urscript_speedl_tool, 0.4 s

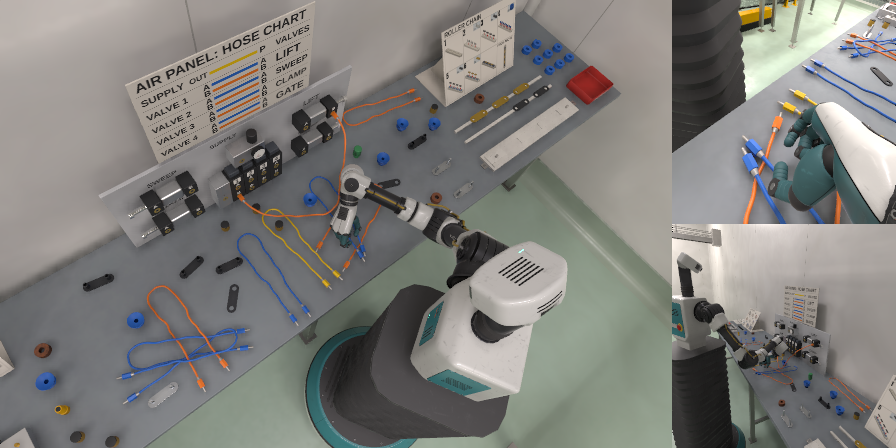R 215 1395 606, 36 90 -24, -55 0 -84, 10, tips 17 29 106, 18 65 108, 6 43 74, -10 41 66, -21 39 60. Base. Camera 2301, 10 90 43, 99 -11 0

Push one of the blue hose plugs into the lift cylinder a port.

speedl(in_tool([-0.009, -0.004, 0.036, -0.23, 0.01, 0.48]), a=5)
rq_move(246)
set_thumb([0.001, 0.006, -0.003])
set_index([0.001, -0.006, -0.002])
set_middle([0.000, 0.000, -0.003])
set_ring([0.000, 0.000, -0.002])
set_little([0.000, 0.000, -0.004])
set_base([0.000, 0.000, 0.000])
